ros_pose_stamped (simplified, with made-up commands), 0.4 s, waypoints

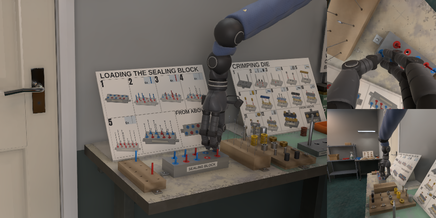R 721 -144 61, -2 7 -100, 2 100 7, 0, tips 0 -8 177, 15 12 178, -15 7 178. Base. Camera 167 1181 559, 47 -84 -26, -87 -50 3
pose: {position: {x: 0.7207, y: -0.1442, z: 0.0614}, orientation: {x: -0.010, y: -0.999, z: -0.034, w: 0.012}}
gripper: {position: 0.0000}
thumb: {thumb_x: 0.0000, thumb_y: -0.0079, thumb_z: 0.1768}
index: {index_x: 0.0152, index_y: 0.0118, index_z: 0.1780}
middle: {middle_x: -0.0152, middle_y: 0.0073, middle_z: 0.1778}
base: {forward: 0.0000, left: 0.0000, turn_left: 0.000}

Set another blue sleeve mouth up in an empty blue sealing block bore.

pose: {position: {x: 0.7207, y: -0.1441, z: 0.0609}, orientation: {x: -0.010, y: -0.999, z: -0.034, w: 0.012}}
gripper: {position: 0.0041}
thumb: {thumb_x: 0.0000, thumb_y: -0.0128, thumb_z: 0.1768}
index: {index_x: 0.0152, index_y: 0.0172, index_z: 0.1783}
middle: {middle_x: -0.0152, middle_y: 0.0123, middle_z: 0.1778}
